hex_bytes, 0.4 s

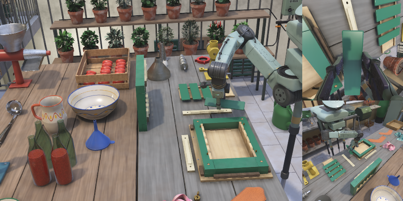R 288 876 1488, 14 89 43, 27 -45 85, 47. Base. Camera 1848, -2 50 87, 100 5 0

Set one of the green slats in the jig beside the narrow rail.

8214B66FD63A9A9538ADA800800800
